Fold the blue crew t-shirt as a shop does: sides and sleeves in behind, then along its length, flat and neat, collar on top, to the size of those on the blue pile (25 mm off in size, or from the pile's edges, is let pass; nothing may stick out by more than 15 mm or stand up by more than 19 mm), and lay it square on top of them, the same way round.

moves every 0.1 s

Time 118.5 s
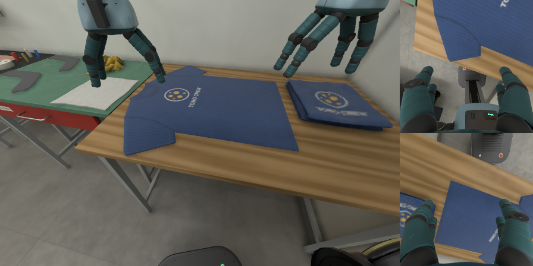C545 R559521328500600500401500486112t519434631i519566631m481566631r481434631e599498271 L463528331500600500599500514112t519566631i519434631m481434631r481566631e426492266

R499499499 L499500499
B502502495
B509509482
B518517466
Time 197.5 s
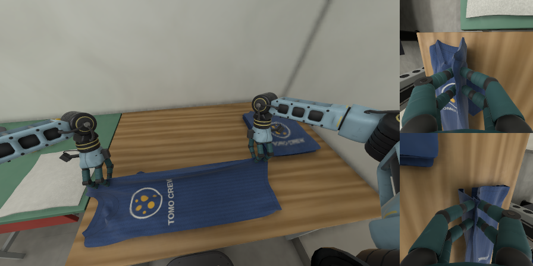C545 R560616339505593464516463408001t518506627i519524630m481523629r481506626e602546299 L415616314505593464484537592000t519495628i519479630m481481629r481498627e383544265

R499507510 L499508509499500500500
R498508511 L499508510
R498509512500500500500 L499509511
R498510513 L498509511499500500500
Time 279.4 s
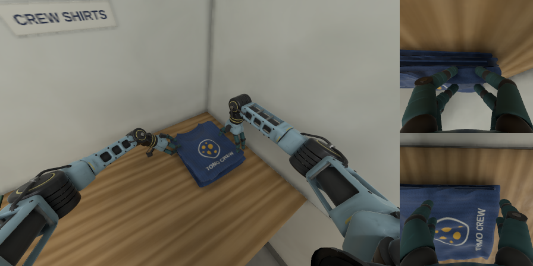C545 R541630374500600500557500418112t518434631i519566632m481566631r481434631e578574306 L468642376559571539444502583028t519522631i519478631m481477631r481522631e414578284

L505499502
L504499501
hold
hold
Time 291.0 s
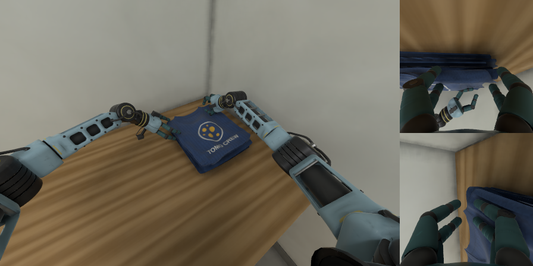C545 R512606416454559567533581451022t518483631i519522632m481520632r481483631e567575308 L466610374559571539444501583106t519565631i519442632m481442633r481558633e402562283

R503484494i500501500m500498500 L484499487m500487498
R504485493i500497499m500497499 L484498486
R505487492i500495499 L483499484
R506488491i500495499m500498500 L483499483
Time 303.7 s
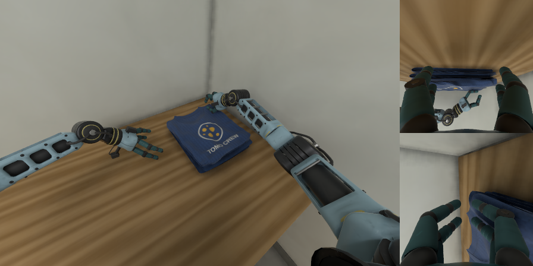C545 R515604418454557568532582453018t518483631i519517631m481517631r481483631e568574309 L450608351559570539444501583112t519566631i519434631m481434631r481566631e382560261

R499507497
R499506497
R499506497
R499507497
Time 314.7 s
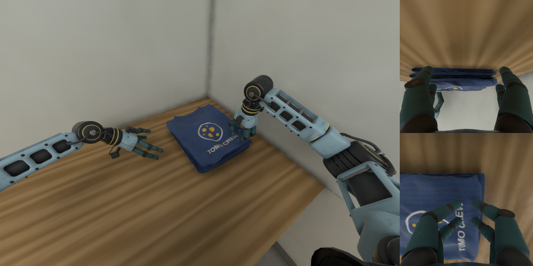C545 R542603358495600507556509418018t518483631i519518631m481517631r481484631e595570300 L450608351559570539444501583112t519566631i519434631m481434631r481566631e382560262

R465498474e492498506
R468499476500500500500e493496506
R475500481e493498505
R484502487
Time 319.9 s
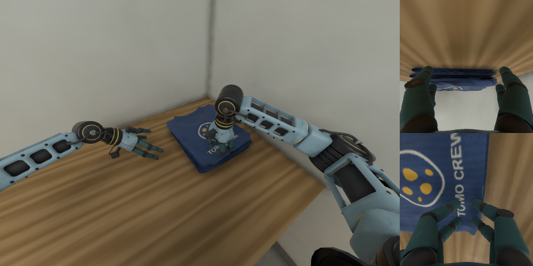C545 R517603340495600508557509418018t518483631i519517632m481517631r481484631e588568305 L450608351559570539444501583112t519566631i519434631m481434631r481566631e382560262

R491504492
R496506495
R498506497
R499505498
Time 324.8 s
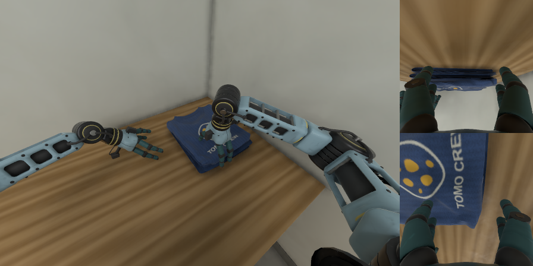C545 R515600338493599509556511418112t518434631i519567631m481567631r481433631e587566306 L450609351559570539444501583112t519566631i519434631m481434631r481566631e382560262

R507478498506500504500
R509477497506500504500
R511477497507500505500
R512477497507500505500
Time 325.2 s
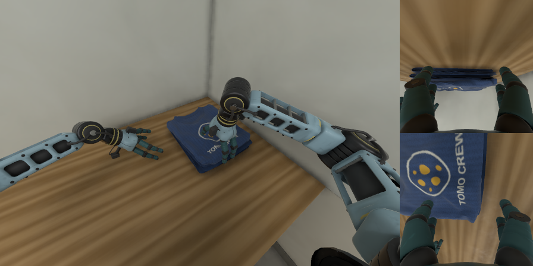C545 R517593338489598516555520419112t518434631i519566631m481566631r481433631e592564304 L450609351559570539444501583112t519566631i519434631m481434631r481566631e382560262

R514478497506500504500
R515478497506500504500
R516479497506500504500
R516480497505500504500
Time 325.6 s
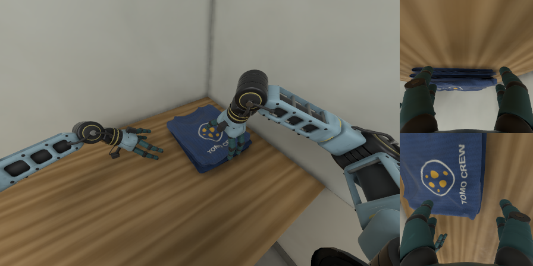C545 R522586337484596523554528421112t518434631i519566631m481566631r481433631e597562301 L450609351559570539444501583112t519566631i519434631m481434631r481566631e382560262

R516480498505500503500
R515481498505500503500
R514483497504500503500
R513485497504500503500
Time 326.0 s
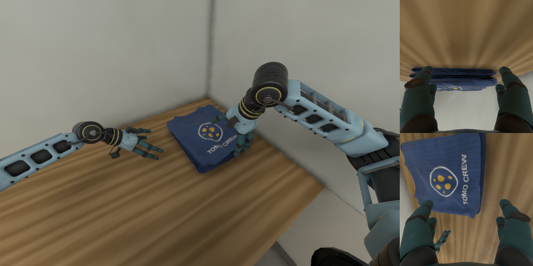C545 R526580337480594528553534422112t518434631i519566631m481566631r481433631e603559297 L450609351559570539444501583112t519566631i519434631m481434631r481566631e382560262

R512487497
R508491498502500501500
hold
hold
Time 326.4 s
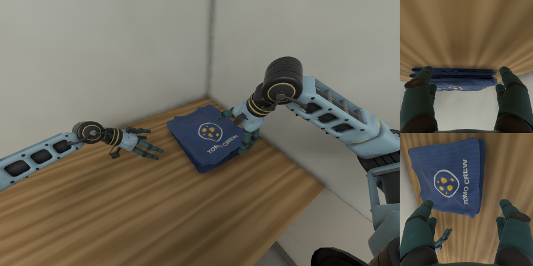C545 R529577337479593531552537423112t518434631i519566631m481566631r481433631e605558295 L450609351559570539444501583112t519566631i519434631m481434631r481566631e382560262

hold
hold
B495500500
B484500500
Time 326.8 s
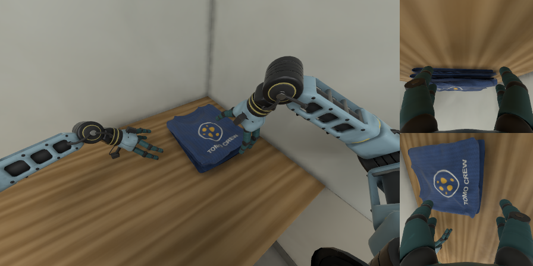C545 R529577336479593531552537423112t518434631i519566631m481566631r481433631e606558295 L450609350559571539444501583112t519566631i519434631m481434631r481566631e382560261

B470500500
B457500499
B447500499
B442500500
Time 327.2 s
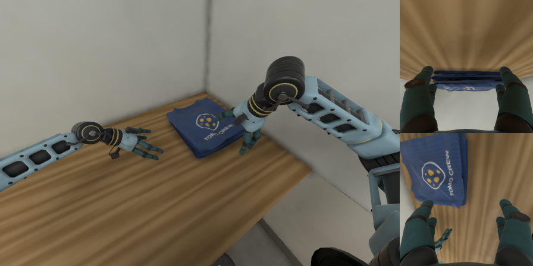C545 R529577336479593531552538424112t518434631i519566631m481566631r481433631e605558298 L450608350559570539444501583112t519566631i519434631m481434631r481566631e381560264

B441500500
B443500499
B450500499
B461500500
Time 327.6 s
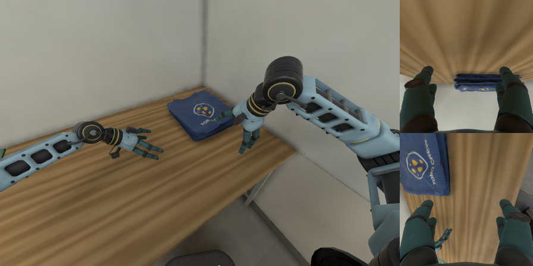C545 R529577337479593531552538424112t518434631i519566631m481566631r481433631e605558299 L450608351559570540444501583112t519566631i519434631m481434631r481566631e382560265

B473500500
B487500500
hold
hold
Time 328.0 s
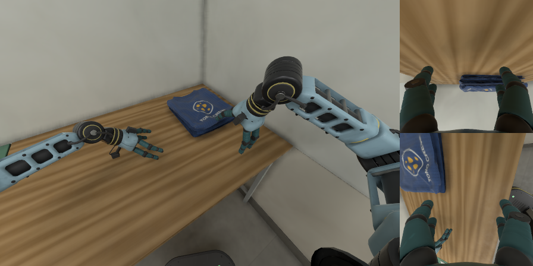C545 R529577337479593531552537423112t518434631i519566631m481566631r481433631e605558296 L450609351559570539444501583112t519566631i519434631m481434631r481566631e382560262

hold
hold
hold
hold
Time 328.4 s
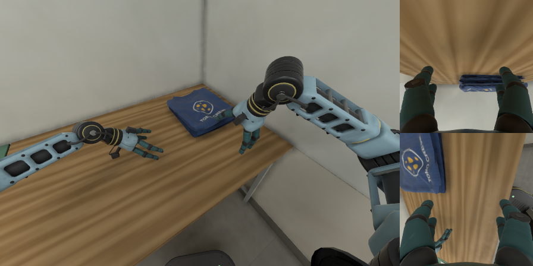C545 R529577337479593531552538423112t518434631i519566631m481566631r481433631e605558295 L450608351559570539444501583112t519566631i519434631m481434631r481566631e382560262

hold
hold
R500496499 L500496499
R500490498e500491500 L500490498e500491501
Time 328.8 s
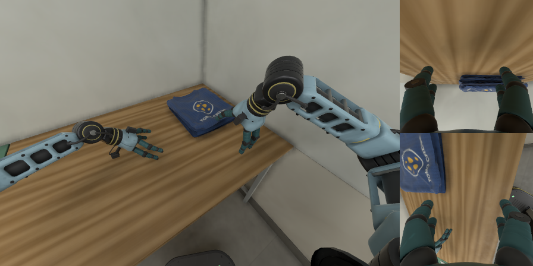C545 R529576337479593531552537423112t518434631i519566631m481566631r481433631e605558295 L450608351559570539444501583112t519566631i519434631m481434631r481566631e382560262

R500482498e500483500 L500481499e501483501
R501474499e500475500 L500473499e501475501
R501467499e499470501 L500467499e501470501
R501464499e498468502 L501464499e500468501
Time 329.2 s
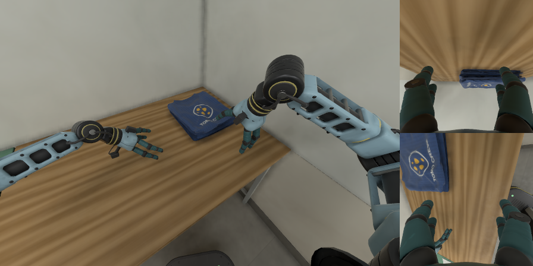C545 R529576337479593531552537423112t518434631i519566631m481566631r481433631e605559295 L450608351559570539444501583112t519566631i519434631m481434631r481566631e382561262

R500467499e498470502 L501467499e500470501
R500470499e499472501 L500470499e501473501
R500471499e499472501 L500471499e501473501
R500471499e499472500 L500471499e501472501
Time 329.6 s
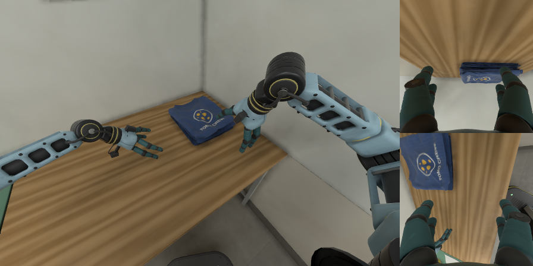C545 R529575337479593531552537423112t518434631i519566631m481566631r481433631e605558296 L450607351559570539444501583112t519566631i519434631m481434631r481566631e382560262

R500470499e500471500 L500470499e501471501
R501470499e500470500 L500470499e501470501
R501472499e501470499 L500472499e501470502
R501478499e501474499 L501478499e501474502
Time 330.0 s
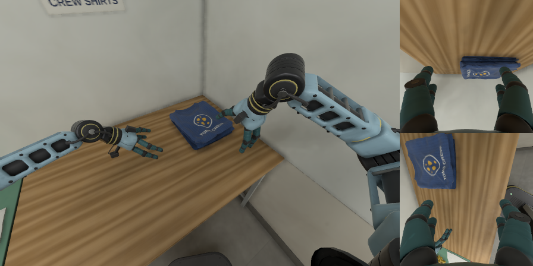C545 R529576337479593531552537423112t518434631i519566631m481566631r481433631e605559295 L450607351559570539444501583112t519566631i519434631m481434631r481566631e382561262

R500486499 L501486499
hold
hold
hold
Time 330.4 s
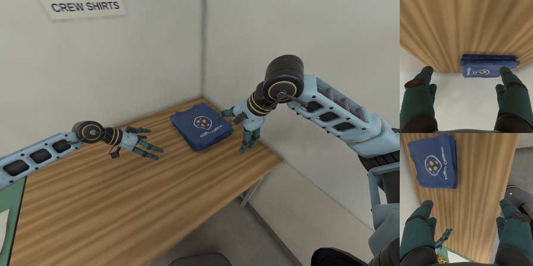C545 R529576337479593531552537423112t518434631i519566631m481566631r481433631e605558295 L450608351559570539444501583112t519566631i519434631m481434631r481566631e382559262

hold
hold
hold
hold
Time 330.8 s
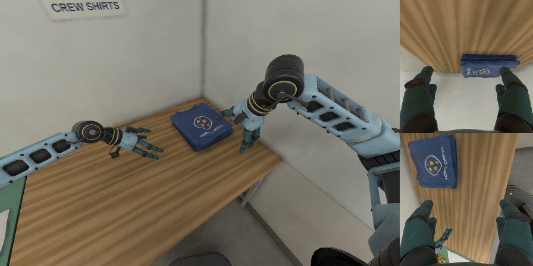C545 R529576337479593531552537423112t518434631i519566631m481566631r481433631e605558295 L450608351559570539444501583112t519566631i519434631m481434631r481566631e382559262

hold
L500499499
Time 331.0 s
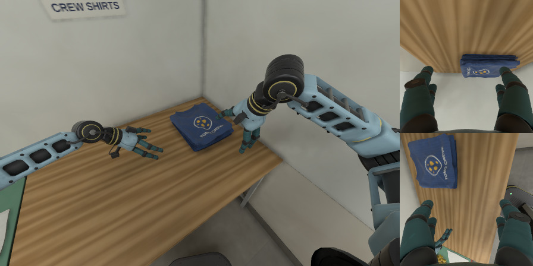C545 R529576337479593531552537423112t518434631i519566631m481566631r481433631e605558295 L450608351559570539444501583112t519566631i519434631m481434631r481566631e382559262

done
